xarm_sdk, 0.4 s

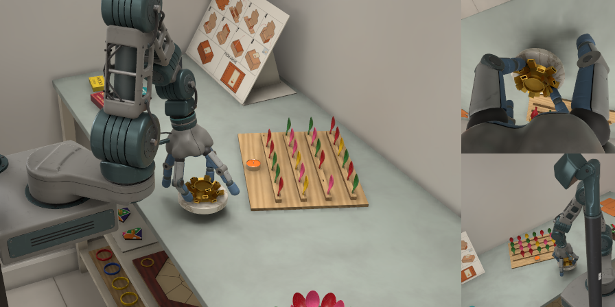R 377 -39 68, 11 -20 -97, 86 51 0, 74, tips 0 -45 157, 97 0 156, 0 47 157, -100 0 155. Base. Camera -285 -1374 1085, 42 74 -53, 88 -48 1
arm.set_servo_cartesian([377.3, -38.8, 68.1, -179.8, 13.2, 120.9])
arm.set_gripper_position(390)
arm.move_thumb(0.0, -45.2, 157.0)
arm.move_index(96.9, 0.0, 156.3)
arm.move_middle(0.0, 47.3, 157.4)
arm.move_ring(-100.1, 0.0, 155.0)
base.move(0.0, 0.0, 0.0)

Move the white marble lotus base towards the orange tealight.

arm.set_servo_cartesian([376.9, -39.1, 49.7, -179.8, 13.1, 121.0])
arm.set_gripper_position(311)
arm.move_thumb(0.0, -27.3, 152.2)
arm.move_index(96.8, 0.0, 156.4)
arm.move_middle(0.0, 17.8, 148.3)
arm.move_ring(-100.5, 0.0, 154.8)
